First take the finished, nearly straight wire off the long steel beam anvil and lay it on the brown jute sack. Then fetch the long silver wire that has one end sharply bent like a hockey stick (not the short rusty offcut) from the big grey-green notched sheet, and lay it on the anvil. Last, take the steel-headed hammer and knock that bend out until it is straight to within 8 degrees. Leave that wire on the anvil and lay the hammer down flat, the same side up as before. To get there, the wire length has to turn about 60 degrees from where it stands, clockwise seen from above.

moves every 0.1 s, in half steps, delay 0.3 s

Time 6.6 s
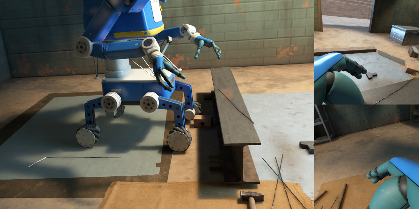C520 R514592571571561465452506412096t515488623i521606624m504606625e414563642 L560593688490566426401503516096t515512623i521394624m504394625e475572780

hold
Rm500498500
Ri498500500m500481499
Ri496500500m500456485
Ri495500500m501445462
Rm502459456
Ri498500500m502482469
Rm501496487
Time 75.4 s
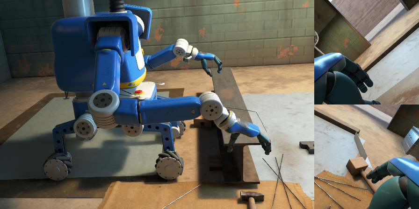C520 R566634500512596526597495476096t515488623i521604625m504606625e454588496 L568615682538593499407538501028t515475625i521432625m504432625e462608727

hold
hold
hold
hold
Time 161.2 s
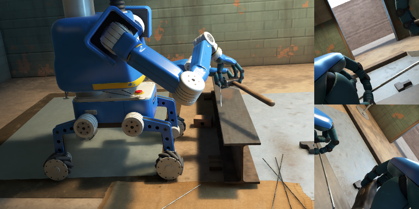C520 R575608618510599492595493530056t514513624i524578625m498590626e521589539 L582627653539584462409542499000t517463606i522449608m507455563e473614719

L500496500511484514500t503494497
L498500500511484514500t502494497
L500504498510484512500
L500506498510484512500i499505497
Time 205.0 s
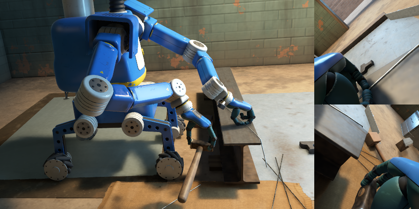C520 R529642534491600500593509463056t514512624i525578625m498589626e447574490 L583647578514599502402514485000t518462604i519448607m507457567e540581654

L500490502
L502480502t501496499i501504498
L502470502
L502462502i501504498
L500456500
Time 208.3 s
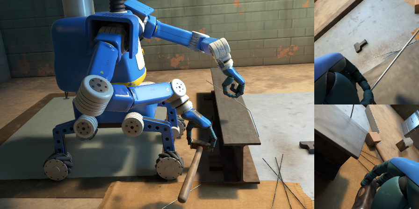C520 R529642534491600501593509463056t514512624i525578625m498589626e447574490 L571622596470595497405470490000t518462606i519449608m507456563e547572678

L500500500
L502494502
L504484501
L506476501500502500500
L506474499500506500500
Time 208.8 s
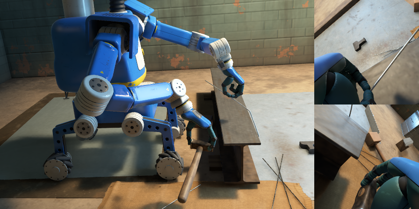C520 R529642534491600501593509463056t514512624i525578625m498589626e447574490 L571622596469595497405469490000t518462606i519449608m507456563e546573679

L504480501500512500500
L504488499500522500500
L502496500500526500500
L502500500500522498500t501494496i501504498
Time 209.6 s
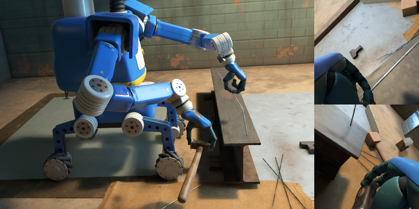C520 R529642534491600501593509463056t514512624i525578625m498589626e447574490 L573617596469595502405469505000t518462606i519449608m507456563e548569680

L502500500501500506500
L504498499501500514500
L506498501502500524500
L508498500504498530500
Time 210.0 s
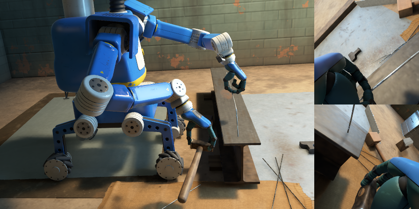C520 R529642534491600501593509463056t514512624i525578625m498589626e447574490 L573616596470595503405469509000t518462606i520449608m507456563e548569680

L510498500502500534500
L510496498502500534500
L508496500501500528500
L504498499501500518500
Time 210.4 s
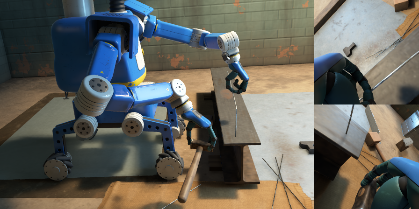C520 R529642534491600500593509463056t514512624i525578625m498589626e447574490 L574616596457590504410457508000t518462606i520449608m507456563e548569677

L502500502500500510500
hold
hold
hold
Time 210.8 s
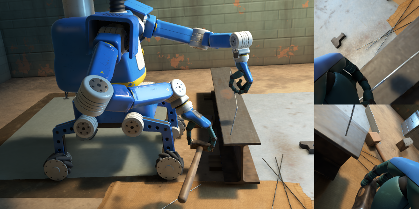C520 R529642534491600501593509463056t514512624i525578625m498589626e447574490 L575615596440580505420440507000t518462606i520449608m507456563e548568672

L502516502500496500500
L504532499500492500500
L506548499500490500500
L508552499500488498500
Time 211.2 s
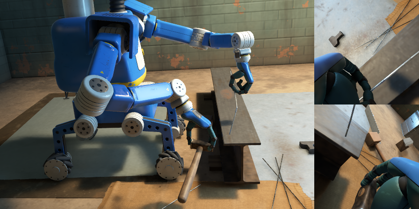C520 R529642534491600501593509463056t514512624i525578625m498589626e447574490 L575615596439579505422438508000t518462606i520449608m507456563e548568671

L508554499500488498500e493516487
L506554497500490498500
L504548497500492498500
L502546498499494496500
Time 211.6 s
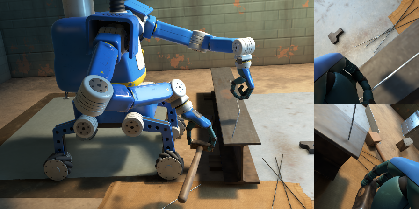C520 R529642534491600501593509463056t514512624i525578625m498589626e447574490 L576623595438579502421438503000t518462606i520449608m507456563e547571670

L498542498499494496500
L498542498501496496500
L498542498501496496500
L500540498499496494500
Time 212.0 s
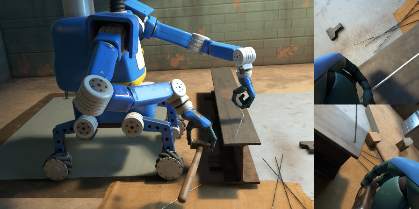C520 R529642534491600501593509463056t514512624i525578625m498589626e447574490 L577633594439579498421439498000t518461606i520449608m507456563e546574669

L496530499500496488500
L496518499500496480500
L494508499502498469500
L494508499503496463500
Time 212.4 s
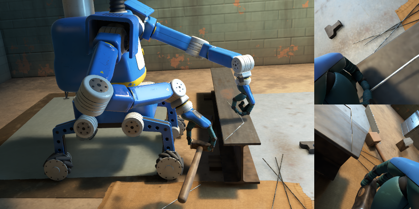C520 R529642534491600501593509463056t514512624i525578625m498589626e447574490 L577641594441581497419441495000t518461606i519449608m507456563e544578668

L490510500503496461500
L489510498503496461500
L491510498503498461500e499504504
L491508498503498461500
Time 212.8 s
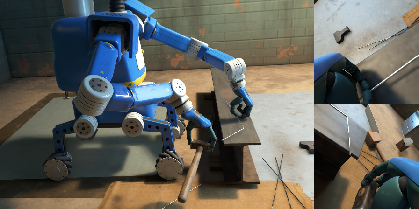C520 R529642534491600501593509463056t514512624i525578625m498589626e447574490 L577644594457590497410457493000t518461606i519449609m507456563e543580671

L491506498503500461500
L489504498503500463500
L491502498503500471500
L494502499500500480500
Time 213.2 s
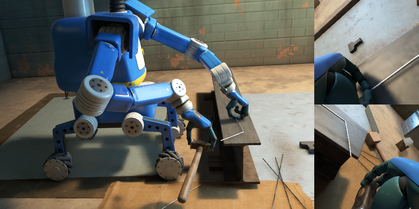C520 R529642534491600501593509463056t514512624i525578625m498589626e447574490 L576646593482598498402482490000t518461606i519448609m507456563e543581673

L496502501500500490500
hold
hold
hold
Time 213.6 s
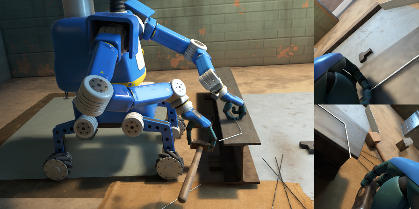C520 R529642534491600501593509463056t514512624i525578625m498589626e447574490 L576647593502600500401502490000t518461606i519448609m507456563e542583673

L495500493500494498500
L489500486501490496500
L486500478501486496500
L485500476501484496500
L485500474501482494500
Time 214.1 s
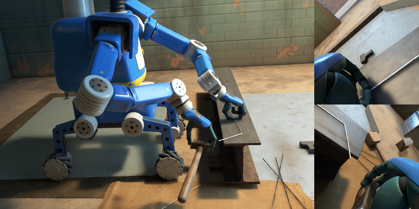C520 R529642534491600500593509463056t514512624i525578625m498589626e447574490 L575647592504600500401504489000t518461606i519448609m507456563e541583672

L485500474501482494500
L485500476501484494500
L488500480501486496500e490500459
L492500489
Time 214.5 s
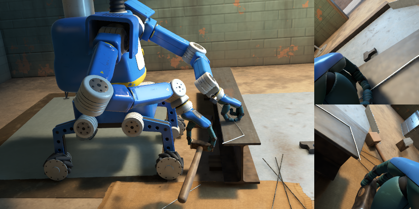C520 R529642534491600501593509463056t514512624i525578625m498589626e447574490 L573647588507600502403507479000t518461606i519448609m507456563e539585665

L497500494500496498500
L498500500
hold
hold
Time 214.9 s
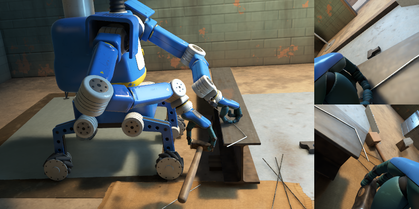C520 R529642534491600501593509463056t514512624i525578625m498589626e447574490 L571647584510599503405510470000t518461605i519448609m507456563e538586658

L498500500500504500500
L496502501500506500500
L494502501500508500500
L493502503500508500500
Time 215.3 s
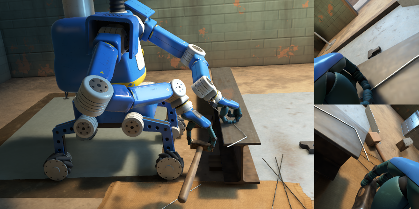C520 R529642534491600501593509463056t514512624i525578625m498589626e447574490 L571647584510599503405511469000t518461605i519448609m507456563e538586657

hold
hold
hold
Lt501496498i500504497
